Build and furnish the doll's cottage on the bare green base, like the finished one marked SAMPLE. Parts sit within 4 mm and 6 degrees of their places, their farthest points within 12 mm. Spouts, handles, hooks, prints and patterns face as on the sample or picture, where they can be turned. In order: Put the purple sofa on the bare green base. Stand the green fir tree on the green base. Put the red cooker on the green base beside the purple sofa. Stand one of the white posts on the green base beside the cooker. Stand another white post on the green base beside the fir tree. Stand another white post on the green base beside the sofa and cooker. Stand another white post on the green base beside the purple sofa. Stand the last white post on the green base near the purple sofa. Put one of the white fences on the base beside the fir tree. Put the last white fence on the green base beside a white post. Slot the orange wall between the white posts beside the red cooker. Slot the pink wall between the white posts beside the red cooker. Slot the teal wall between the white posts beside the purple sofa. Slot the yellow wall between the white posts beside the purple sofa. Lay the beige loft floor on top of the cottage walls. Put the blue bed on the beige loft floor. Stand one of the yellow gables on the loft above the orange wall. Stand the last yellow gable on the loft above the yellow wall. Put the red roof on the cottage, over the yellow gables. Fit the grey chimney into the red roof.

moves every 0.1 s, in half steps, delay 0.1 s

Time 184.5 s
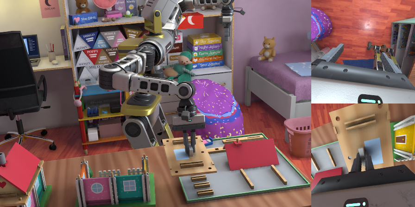C522 R520666543502597474400501495011e451607583 L592622791500600500478500402110e527573822

R446484490500536500500
R444488490501536502500
R444492490501536502500
R446492489500536500500
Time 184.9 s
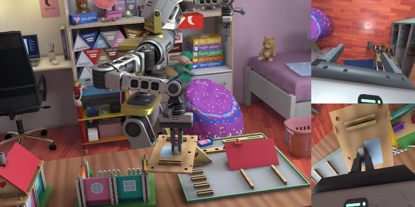C522 R508663541494597475403500523011e446606586 L592622791500600500478500402110e527573822

R446492490500536500500
R446494490500536500500
R446494490501536502500e479500512
R445494491501538502500e481504511
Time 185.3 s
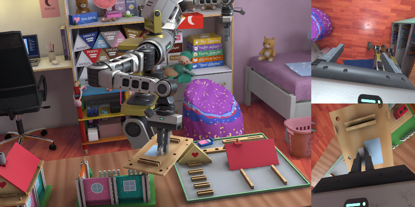C522 R496662538488597478413500549011e441606588 L592622791500600500478500402110e527573822

R445494491500538500500
R446494490498536501500
R447492492499536503500
R447492492501536502500
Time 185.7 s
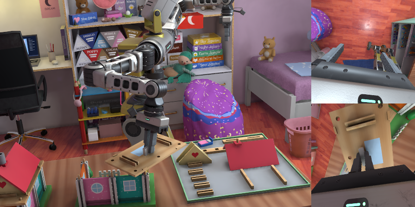C522 R485661537482597482430500571011e437605591 L592622791500600500478500402110e527573822

R446494490500536500500
R446494490500536500500e484506512
R447494492500536500500
R447494492500536500500
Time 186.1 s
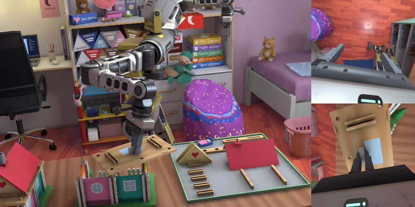C522 R473660535478597488452500588011e434606593 L592622791500600500478500402110e527573822

R447492492500536500500
R449492491501536502500
R452496492501534502500
R459506493500530500500
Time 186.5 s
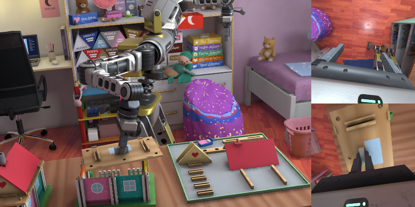C522 R461659533475597495478499598011e433605594 L592622791500600500478500402110e527573822

R464516495498524501500
R479524497498514501500
R490528498500506500500
R497520499e500510500
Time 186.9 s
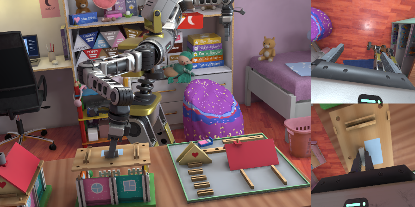C522 R455662532474597498492500600011e432605595 L592622791500600500478500402110e527573822

R500510500
R501502502500500500500
hold
hold
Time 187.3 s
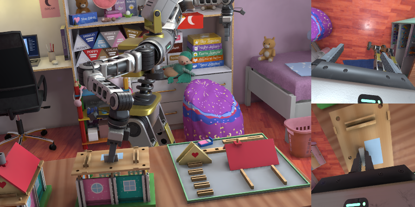C522 R455665532475597499493500600011e432606595 L592622791500600500478500402110e527573822

hold
R502502499500502500500
R504508500
R504512500500502500500
R502512499
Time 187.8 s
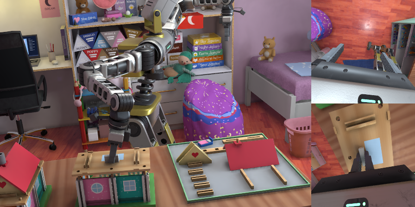C522 R455667532474597499495500600011e433607594 L592622791500600500478500402110e527573822

R499514498
R499516498
R500518500
R499520498
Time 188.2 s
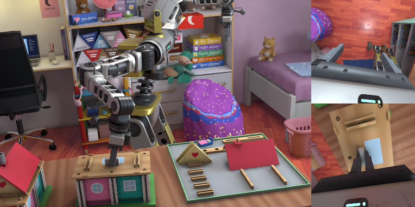C522 R455670532475597499495500600012e433607594 L592622791500600500478500402110e527573822

R499514498
R500510500
hold
hold
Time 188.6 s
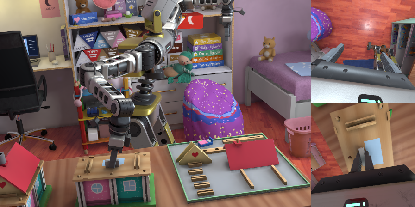C522 R455671532474597499495500600011e433607594 L592622791500600500478500402110e527573822

R500512500501500502500
R500516500500500504500
R500518500
R498518501
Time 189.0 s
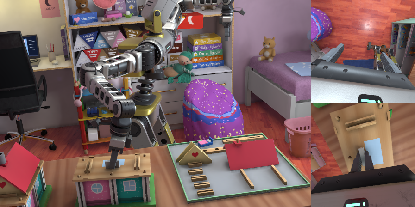C522 R455671532472596499495500600011e434607593 L592622791500600500478500402110e527573822

R498518501
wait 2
R498510501
R498502501501500502514
R498500501
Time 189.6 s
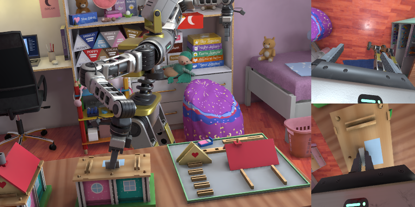C522 R455671532472596499495500600024e434607593 L592622791500600500478500402110e527573822

hold
R500498500
R500496500
R499482498e498502501
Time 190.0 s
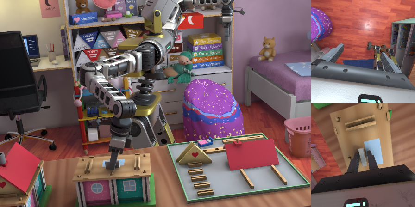C522 R455671532472596499495500600025e434607593 L592621791500600500478500402110e527573822

R502462499500500500540e495502504
R509442505500496500540
R521434512499490498529
R544460526501478497500
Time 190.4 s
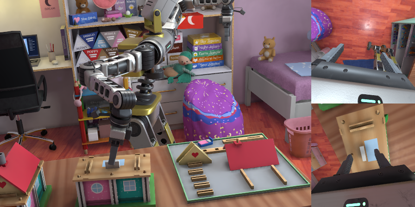C522 R457662532472596498493500600068e433606594 L592621791500600500478500402110e527573822

R564494540502468495500
R574514546502464495500
R575518548502464495500e498510501
R573520549502464495500
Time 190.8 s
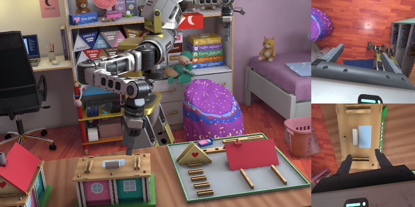C522 R472661542477597492466500594068e432606595 L592622791500600500478500402110e527573822

R573520549504464494500
R570520553505464496500
R569520555505464496500
R567520556505464496500e512510488
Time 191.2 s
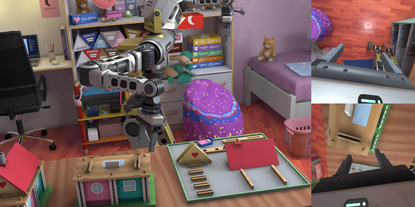C522 R488665553483598489442500582068e434606594 L592622791500600500478500402110e527573822

R566518557504462494500
R564518558504462494500
R562520559505464496500
R561520561505464497500
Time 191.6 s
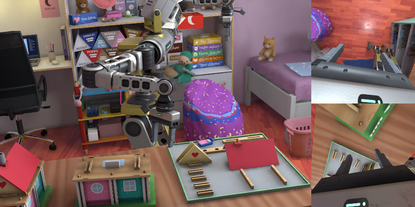C522 R502669566490599487422500562068e438607590 L592622791500600500478500402110e527573822

R559518562505464497500
R557518563505464497500e538506477
R557520566505464497500e544506476
R555518567505464497500e549504476
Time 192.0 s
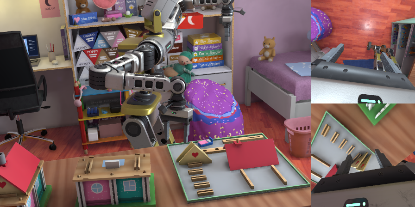C522 R515673580495599489408500538068e446608585 L592622791500600500478500402110e527573822

R553518568505464497500e553502476
R552518570505464497500e557504476
R552520570506464499500e563506478
R548522572506464499500
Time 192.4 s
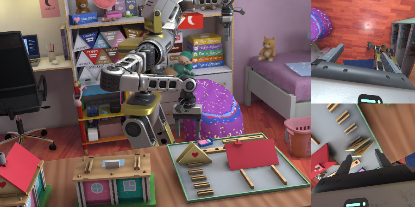C522 R526677595499600492401500512068e459609580 L592622791500600500478500402110e527573822

R547522575506462499500
R546524576506462499500
R545526574506464499500
R542526573506466499500
